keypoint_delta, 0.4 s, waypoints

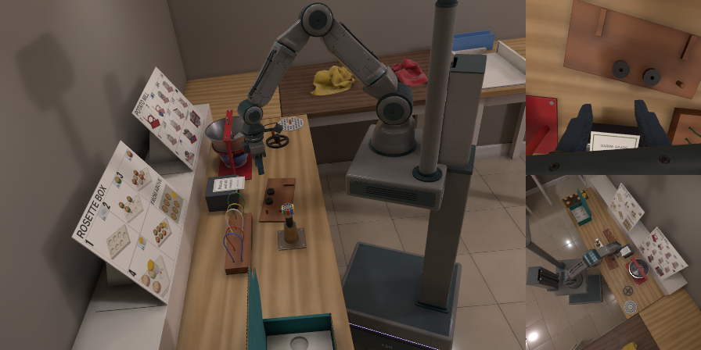R -125 867 1271, 0 100 0, 21 0 -98, 47. Base. Camera 995, -7 58 81, 99 13 0

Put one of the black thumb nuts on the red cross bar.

R517564442471500485531499515 B500500500
